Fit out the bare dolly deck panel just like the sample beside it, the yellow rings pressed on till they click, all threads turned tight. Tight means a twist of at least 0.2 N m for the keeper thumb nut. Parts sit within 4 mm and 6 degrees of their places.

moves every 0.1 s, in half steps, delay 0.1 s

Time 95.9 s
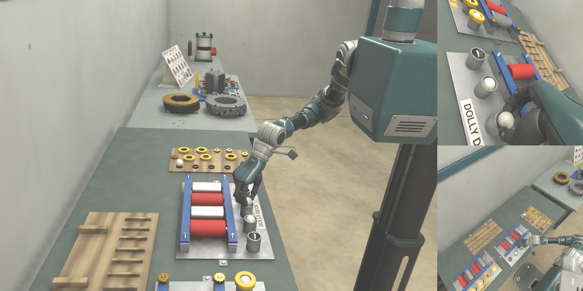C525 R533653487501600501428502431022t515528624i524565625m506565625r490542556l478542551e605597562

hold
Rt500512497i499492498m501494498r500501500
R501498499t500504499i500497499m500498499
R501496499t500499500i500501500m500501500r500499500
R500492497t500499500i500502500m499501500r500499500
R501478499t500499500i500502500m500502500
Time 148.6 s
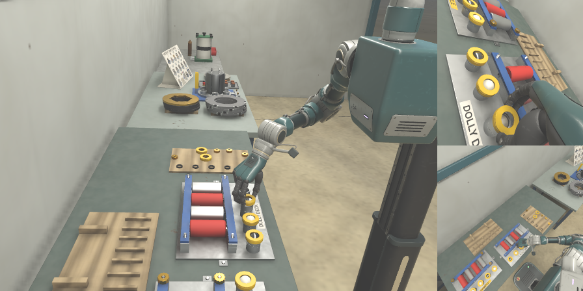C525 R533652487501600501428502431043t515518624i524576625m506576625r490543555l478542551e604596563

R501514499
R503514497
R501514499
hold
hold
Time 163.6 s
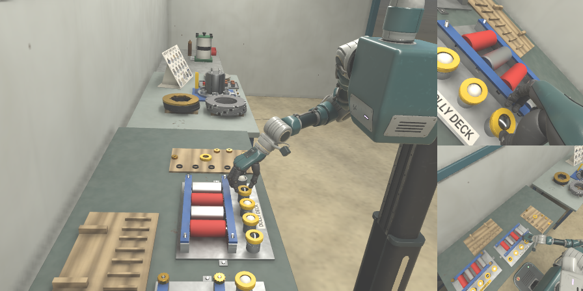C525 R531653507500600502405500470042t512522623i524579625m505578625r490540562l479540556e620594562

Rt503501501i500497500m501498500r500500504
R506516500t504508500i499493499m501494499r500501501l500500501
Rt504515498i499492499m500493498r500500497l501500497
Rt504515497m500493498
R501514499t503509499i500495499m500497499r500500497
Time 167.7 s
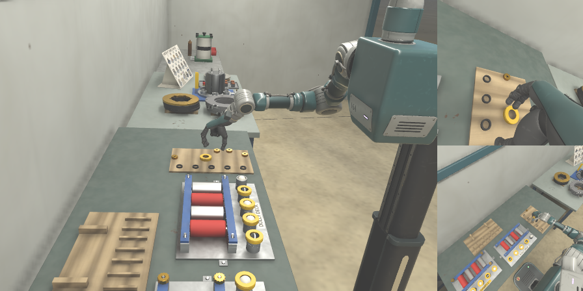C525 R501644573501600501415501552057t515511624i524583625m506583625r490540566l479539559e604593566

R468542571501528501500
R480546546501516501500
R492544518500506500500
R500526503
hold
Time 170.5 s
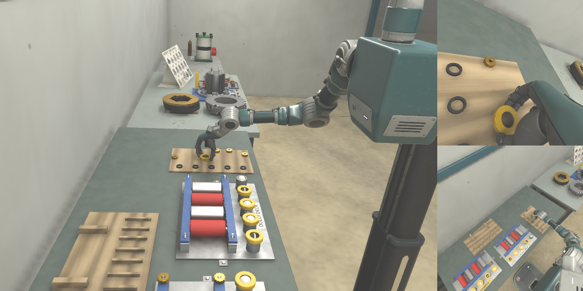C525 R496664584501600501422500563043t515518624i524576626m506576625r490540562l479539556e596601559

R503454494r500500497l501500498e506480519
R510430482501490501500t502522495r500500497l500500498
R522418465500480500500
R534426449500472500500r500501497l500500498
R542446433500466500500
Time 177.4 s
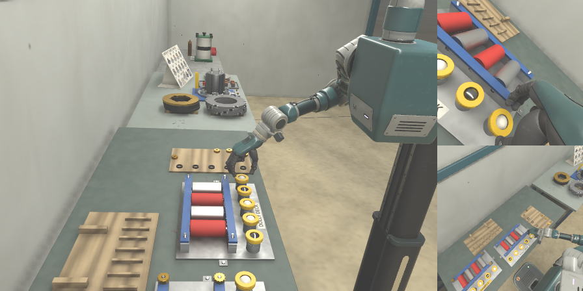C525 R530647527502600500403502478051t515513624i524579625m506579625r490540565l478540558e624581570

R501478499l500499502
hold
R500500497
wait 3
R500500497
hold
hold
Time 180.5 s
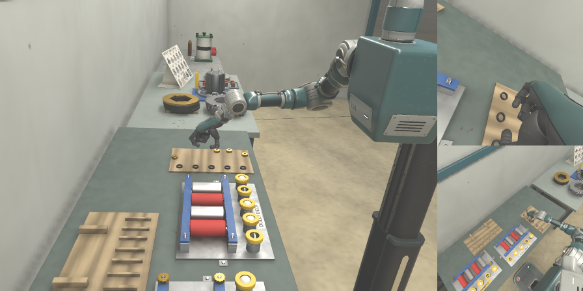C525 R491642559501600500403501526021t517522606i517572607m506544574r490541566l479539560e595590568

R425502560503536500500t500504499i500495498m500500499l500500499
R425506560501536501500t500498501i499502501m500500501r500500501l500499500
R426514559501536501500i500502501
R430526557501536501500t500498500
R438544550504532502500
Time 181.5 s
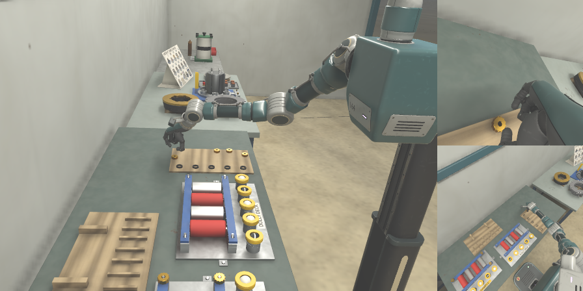C525 R463659583501600501426500567021t517522606i517572608m506544575r490540566l478539559e562596549

hold
hold
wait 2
R504496499
hold
R504496499
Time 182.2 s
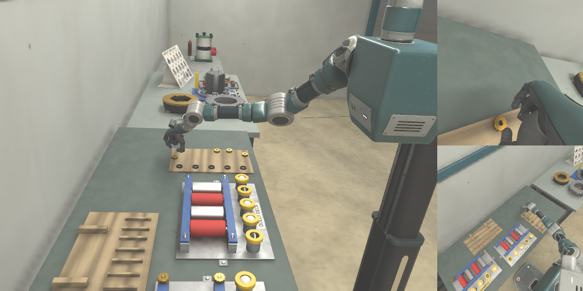C525 R463659583501600501425500567021t517522606i517572608m506544575r490540566l478539559e562597549

hold
hold
hold
R503510497
R503524497
R503534497
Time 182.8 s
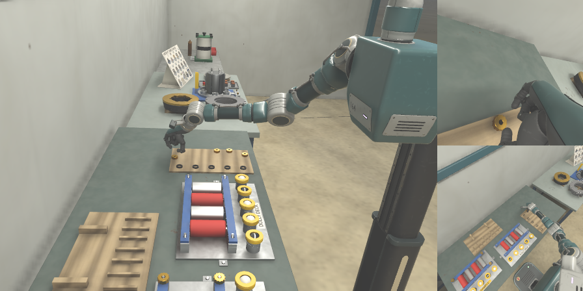C525 R463662583501600501426500567021t517522606i517572608m506544575r490540566l478539559e561597548

R501536499t500502500i500497500
R503528497t500505500i500495500
R503516497i500495500
R503506497t501503500i501495500
Rt501502500
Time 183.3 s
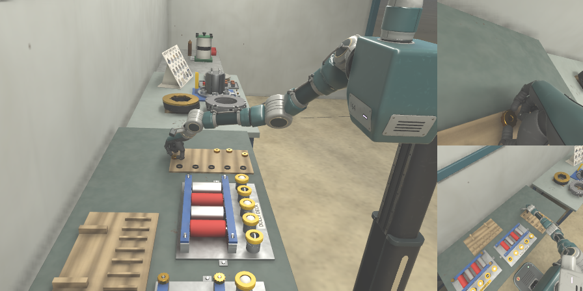C525 R464668583501600501425500567013t517526606i518566608m506544575r490540566l478539559e559598546

Ri500497500
Rt500499500i500498499
Rt500503498i501495497m500500497r500500498l500500498
Rt500507497i502492496r500500497l501500497
R503494497t500508497i501492496m500500497
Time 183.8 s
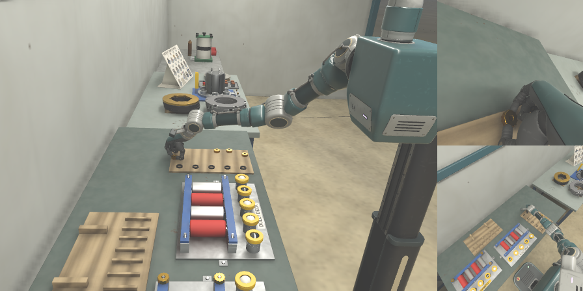C525 R463668583501600501425500567011t517528606i518564607m506544572r490540564l479539557e559598546

R503476497t500508497i501490496m500500497r500500497l501501498
R504452496m500500497r500500497l501500498
R506426486500494500500m500500497l500500498
R508410468500484500500m500500497r500500497l500500498
R510414444500468500500e534486539
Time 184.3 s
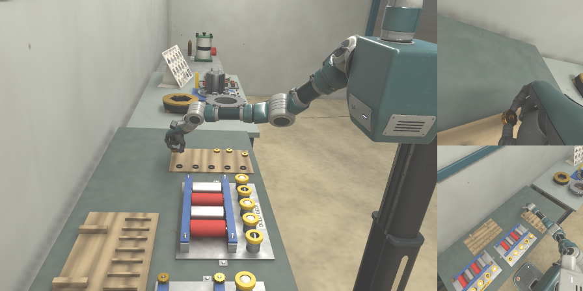C525 R464654580501600502422500563011t517529606i517565608m506544568r490540560l479540554e565597551

R515430420500454500500m500500497r500501497l500501498
R519452406499444499500
R520468396499440499500m500500497r500501498l500501498
R519482392499438499500
R519492389500438500500t500507497i502489495m500501498r499501498l500501499
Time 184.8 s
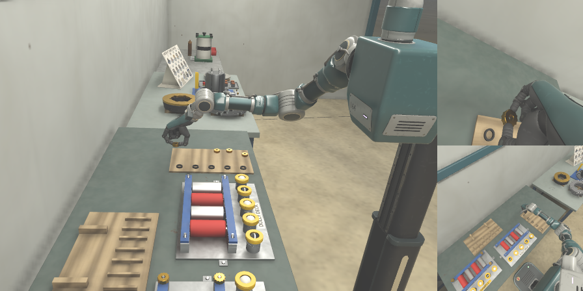C525 R468642555501600502402501519010t517529606i517565608m506544564r491541557l478541552e573595558

R519498389500438500500
R520498390497438500500
R519498392497440500500
R520500390500440500500
R519500389500438500500
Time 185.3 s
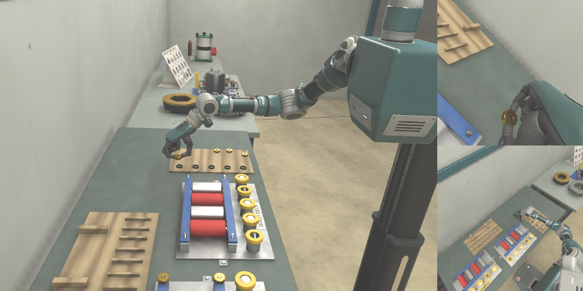C525 R473643527501600503407502463011t517529606i517564608m506545563r490542556l478542551e572595558

R519498389499438499500
R519498389497440500500
R519498392497440500500
R520498393500440500500
R519498392500440500500
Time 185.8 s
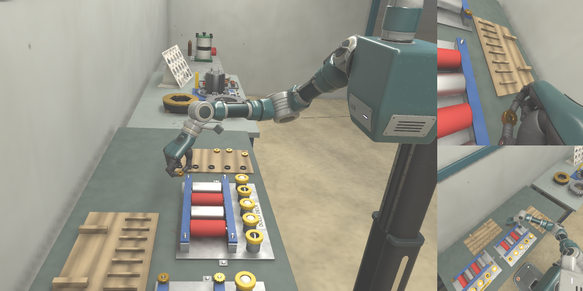C525 R477643498501600502441502419011t517529606i517564608m506545563r490542556l478542551e563596550

R520498390499440499500
R519498392499440499500
R519498392500440500500
R519500392500440500500
R522506392500442500500
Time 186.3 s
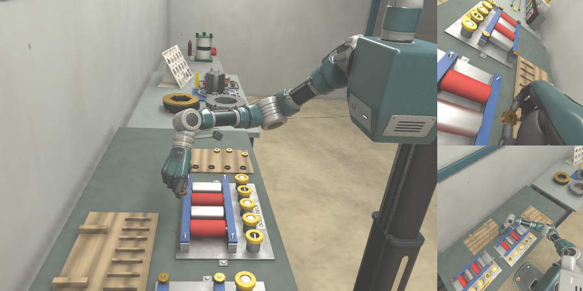C525 R482643469501600502493502400011t517529606i517564608m506545563r490542556l478542551e548597534

R520512393500444500500
R520524399499456501500
R517534410499470501500
R513542441500484500500
R508540471
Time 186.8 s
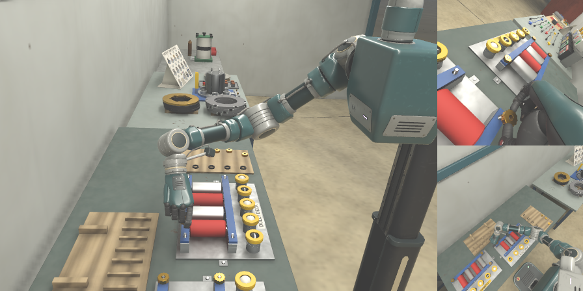C525 R486652445501600501528501404011t517529606i517564608m506545563r490542556l478542551e540597514

R503524492
R503508497
hold
hold
hold
hold
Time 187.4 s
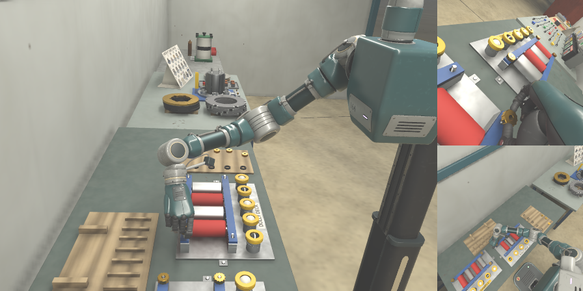C525 R486654444500600501528501404011t517529606i517564608m506545563r490542556l478542551e540598512

R503502500497500500500
R501506501
R500508500
R500508497
R501510499
R503510500
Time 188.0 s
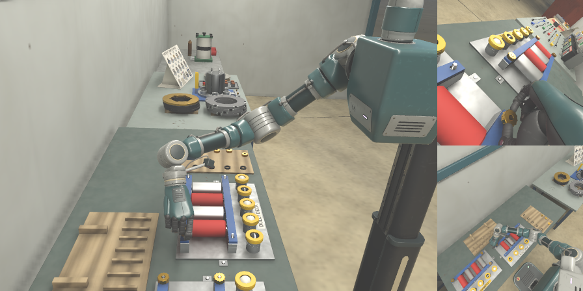C525 R486656444501600500528500404011t518529606i517564608m506545563r490542556l478542551e541598512

R501506499
hold
hold
R503500497506500503500t500506498i502492497r500501500
R501498499511500503500t500502499i501497499
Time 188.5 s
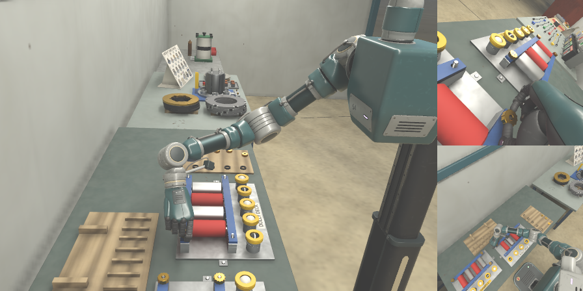C525 R486657445500600501528501404011t518529606i518564608m506545563r490542556l478542551e541598511

R497498506t500499500i500501500r500499500
R491500514i499501500r500499500
R477498519t499497500i499501500
R470500515t500498500i500499499
R486502480t500499500
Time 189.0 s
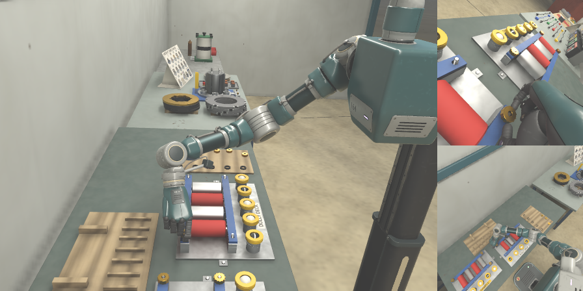C525 R481657447499600505528505404016t517526606i517570609m506545563r490542556l478542551e538596510

R513504444
R525500457m500499502r500500502l500499501
R526498498i500501500m500499506r500499504l501498503
R531498518r500499504
R538498514501500499500m500500504r500499504l501499502
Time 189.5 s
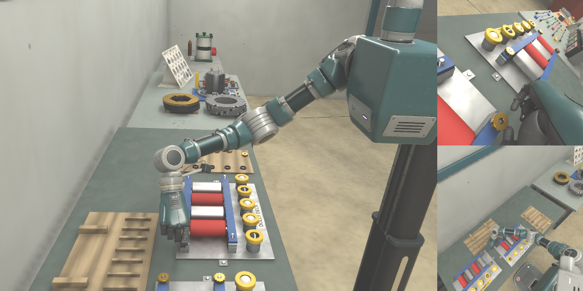C525 R484658442499600505528505404015t512526607i517568608m506544567r490541559l478540553e540598509

R544500500t507502499r500500502l500500502
R540500490t507503498
R514498517
R487498553t501502499
R476500542t498500500m500500503r500500502l500500502
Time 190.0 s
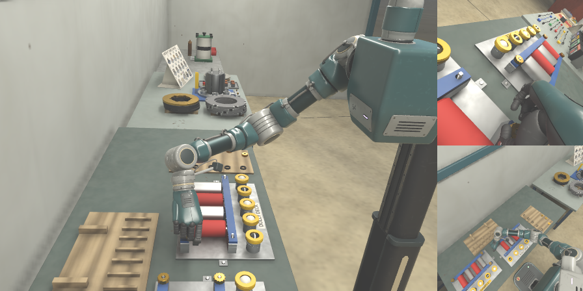C525 R490657446499600506529506404014t520527606i517568608m506544569r490540562l478540556e543600515

R479500501m500500504
R474500481r500500502
R464498482i499500501r500500502l501500501
R455498499t499499500
R466502505i499495499
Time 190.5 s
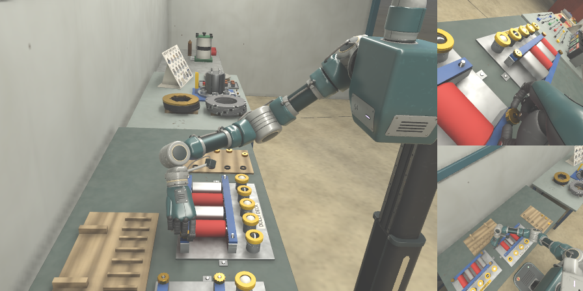C525 R483657446500600505529505404016t518527606i517572609m506544573r490540565l479540558e539596510

R494500476i499494498l500499501
R520500443i500496499
R527498458i500499500m500500501
R524498497i500501500e506506519
R529500516t502502500
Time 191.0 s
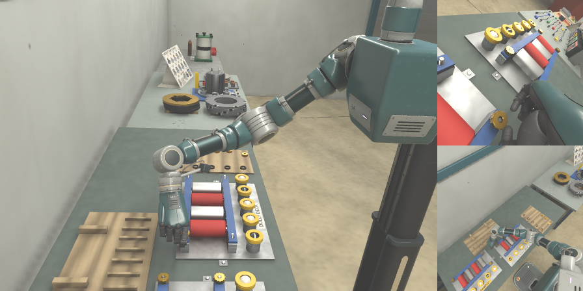C525 R483658441499600505528505404015t513525607i517567608m506544573r490540565l479539559e538597507

R538500514t505501500
R544502500t507502499
R540502490t507503498
R516500517
R487498553
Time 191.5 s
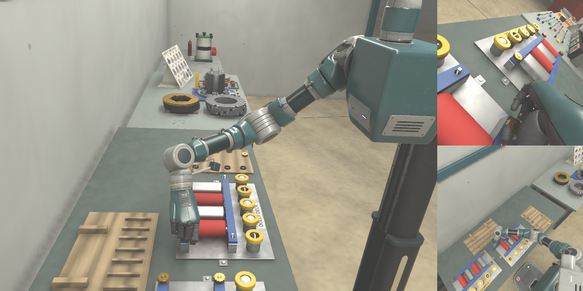C525 R491657444499600505529505404014t519527606i517567608m506544574r490540565l479539559e542600514

R476500542t499500500r500500501
R479500501t498499501l500500501
R474500481
R462498483
R452498496t499500500
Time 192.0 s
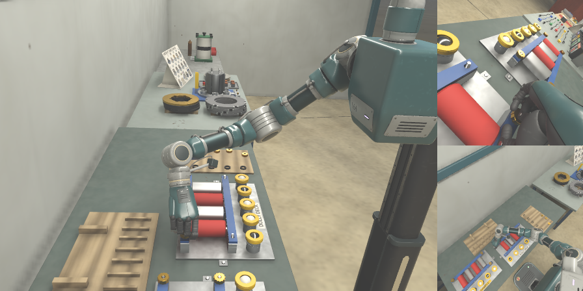C525 R487657447500600505529505405015t518526606i518570608m506544574r490540566l478539560e540597512

R463502505i499496500
R489500477i499495499
R519498444i500496499
R528498457i500499499
R524498497
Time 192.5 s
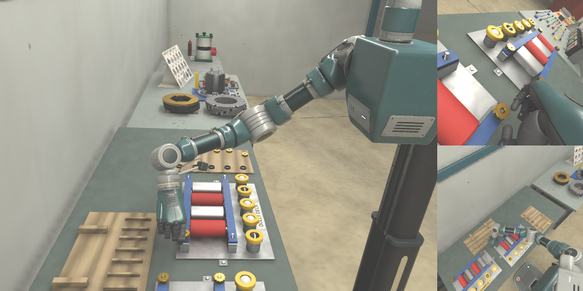C525 R483658440499600505528505404015t515525607i517567608m506544574r490540566l478539560e538596506

R529500516i500501500
R538502514t505501499
R544502500t507502499
R540502490t507503498
R515498516
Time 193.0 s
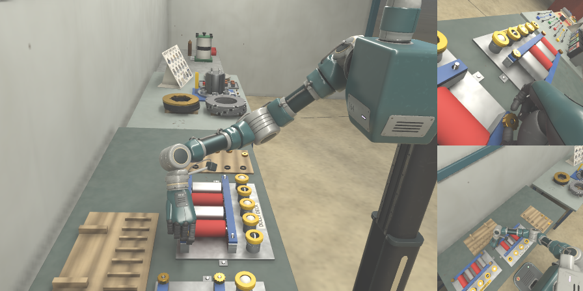C525 R489658444499600505528505404016t518525607i517567608m506544574r490540566l478539560e542600512

R487498553
R476500542t498500500
R479500501
R475500479t498499501
R462498480
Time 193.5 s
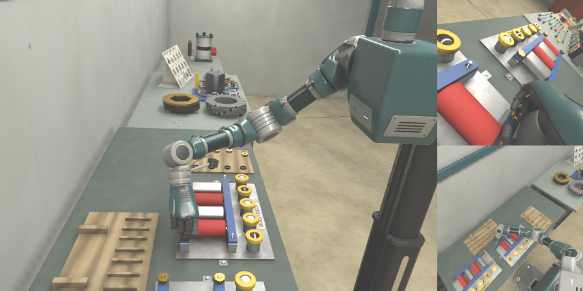C525 R488658448501600505529505405013t518527606i519567606m506544574r490540566l478539560e541599513

R451496494i498501502
R457502510
R478500515i500495499
hold
Ri500499499
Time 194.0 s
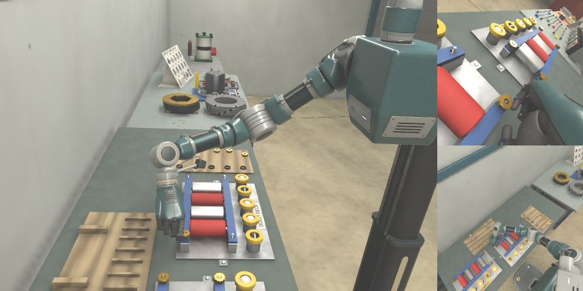C525 R480658449500600505528505404014t518526607i517567608m506544574r490540566l478539560e537595510

hold
R506500489
R514500459
R523502434i500501500
R525500457
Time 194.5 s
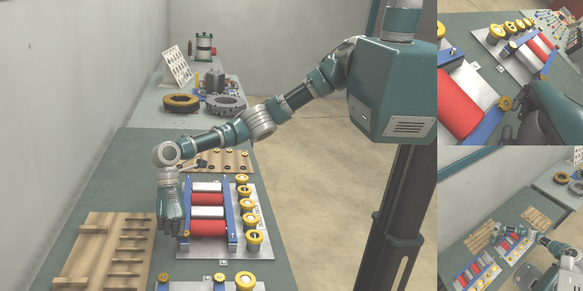C525 R482658442500600505528505404014t517526607i517567608m506544574r490540566l478539560e538596506

R524500499
R531500518e513508534
R539500515t505500499
R545502501t508501499
R540502490t508502498
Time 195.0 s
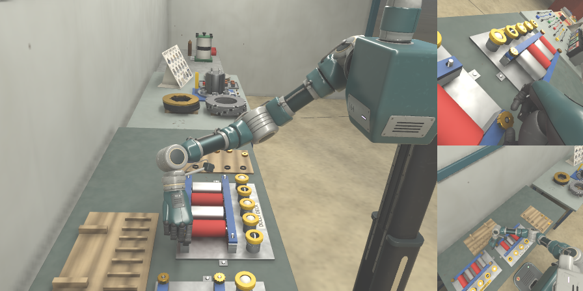C525 R487658444499600506528506404016t514524608i517568608m506544574r490540566l478539560e541599512

R515498516
R487498553
R476500542t498500500
R479500501
R474498481t497500501
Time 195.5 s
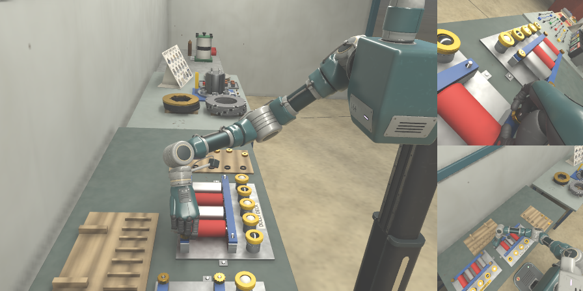C525 R489658449500600505529505404014t519527606i518568607m506544574r490540566l478539560e542599515

R464498482i499500501
R452498496
R464500506i499495499
R492500477i499494499
R520500443i500496499
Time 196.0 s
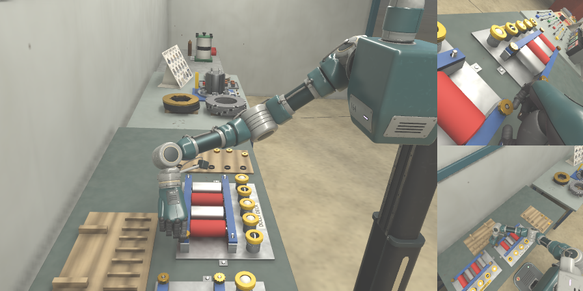C525 R480658447500600506528505404014t517526607i517568608m506544574r490540566l478539560e537595508

R528498457i500499500
R524498497i500501500
R528500515
R538500514t505501499
R544502500t508501498
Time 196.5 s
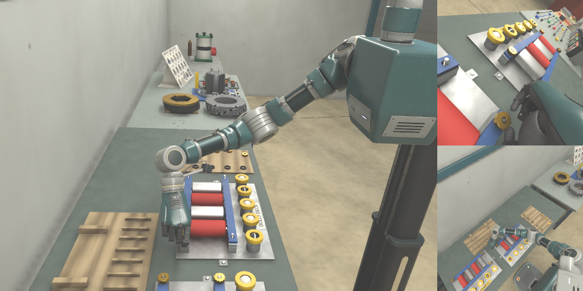C525 R486658444499600506528506404016t512525608i517567608m506544574r490540566l478539560e540598511

R540502490
R515498516t504503497
R487498553
R478500540t499500501
R482500501t498500501
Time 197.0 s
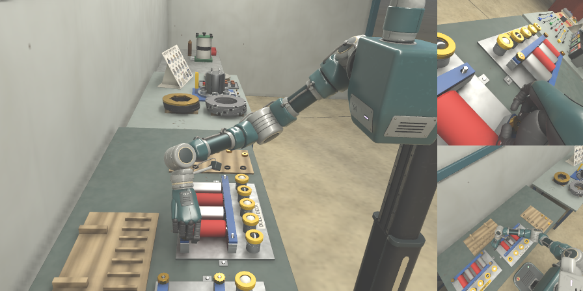C525 R489658449499600506528505404014t520527605i517568608m506544574r490540566l478539560e543599516

R474498481t497499501
R461496482
R451496494
R462502503i499496498
R489502477i499495498
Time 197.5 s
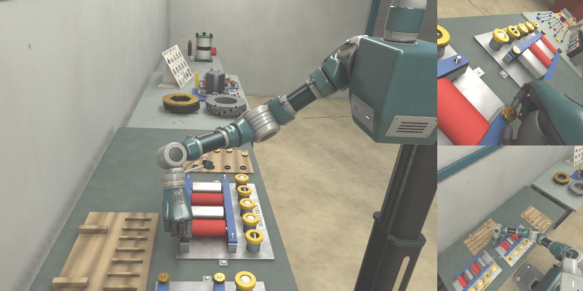C525 R482658447500600505529505404016t517526606i517571609m506544574r490540566l478539560e537596509

R520498443i500497499
R530496458i500499500
R521498496
R517500515i500501500
R518500513t505501499
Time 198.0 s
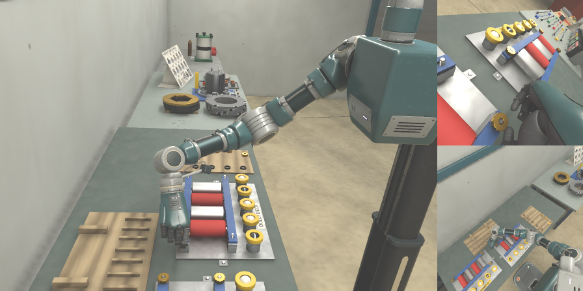C525 R483658441499600505528505404015t513526607i517567607m506544574r490540566l478539560e539597508

R517500506t506501499
Rt507502499
hold
Rt504503499
hold
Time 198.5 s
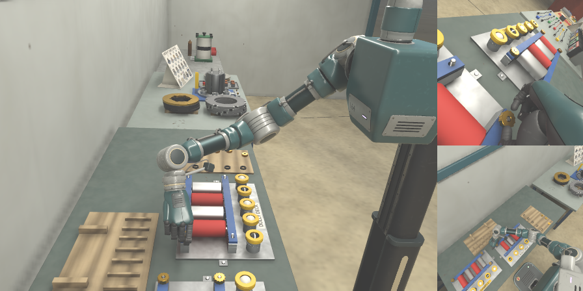C525 R485658444499600505528505404016t518524607i517568607m506544574r490540566l478539560e540598509

hold
R514500495t501504498
R523500495t501505498
R531500490
R534500484t500506498
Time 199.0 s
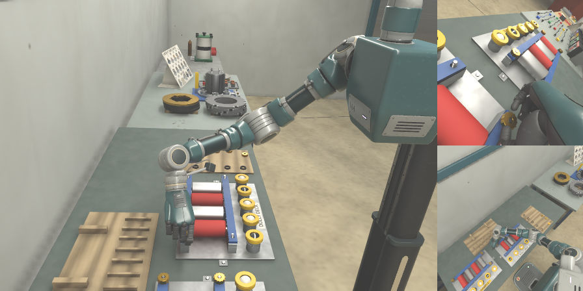C525 R487658444499600506528505404017t519524607i517568607m506544574r490540566l478539560e542599511

R517498512
R490498553t498504499e500490538
R479498547t498499500
R483500508t498497501
R485500484i500498500
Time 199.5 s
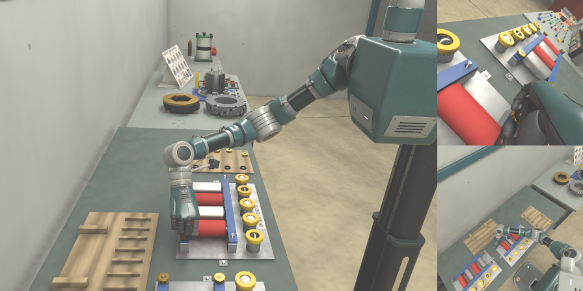C525 R489658449500600505529505404012t518529605i518569607m506544574r490540566l478539560e542599515

R484498483
R482498490i498500501
hold
Ri499496500
R501500501i500495499
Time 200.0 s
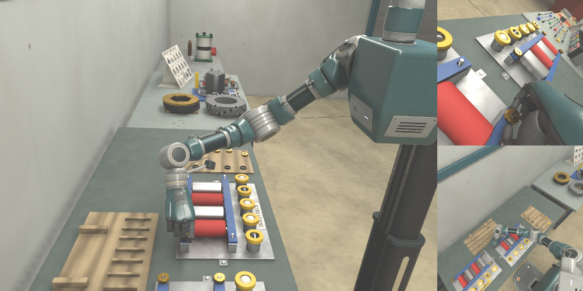C525 R486658446500600505529505404015t517527606i517571609m506544574r490540566l478539560e540598513

R501500501i500494499
R493500501
R483500502i500493498
R473500506
R470500512i501492497
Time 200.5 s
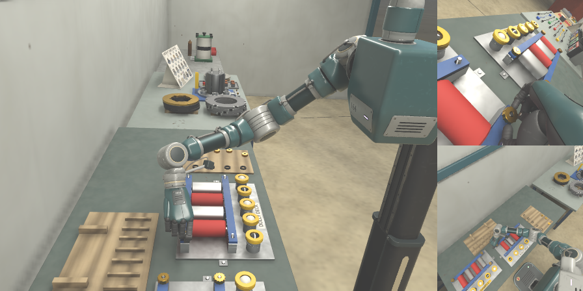C525 R484658446500600505529505404016t517527606i517571609m506544574r490540566l478539560e538596510

R489502486
R514502445i501493497
R526500451
R523498489i499503501
R519500512t502501500i499504502
